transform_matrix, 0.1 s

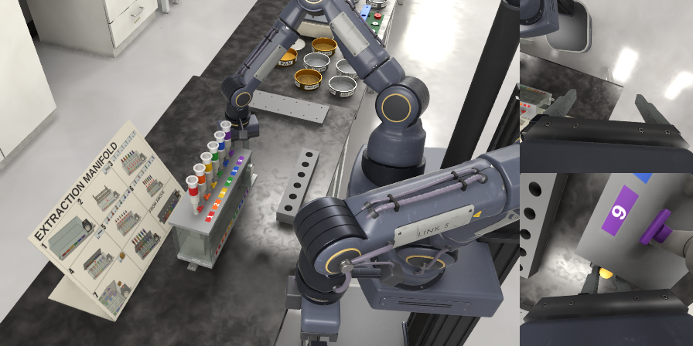R 476 -258 104, 0 0 -100, 94 35 0, 26. L 281 449 432, 0 0 -100, 0 100 0, 110. Base. Camera 334 807 1115, 5 -70 -71, -100 -8 0
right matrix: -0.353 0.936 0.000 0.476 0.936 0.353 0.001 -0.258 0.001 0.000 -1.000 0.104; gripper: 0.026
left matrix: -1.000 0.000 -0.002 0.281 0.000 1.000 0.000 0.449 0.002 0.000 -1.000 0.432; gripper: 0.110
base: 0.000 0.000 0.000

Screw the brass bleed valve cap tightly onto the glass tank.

right matrix: -0.356 0.934 -0.002 0.475 0.934 0.356 0.001 -0.259 0.001 -0.002 -1.000 0.104; gripper: 0.041
left matrix: -1.000 0.000 -0.002 0.281 0.000 1.000 0.001 0.449 0.002 0.001 -1.000 0.432
base: 0.000 0.000 -0.001
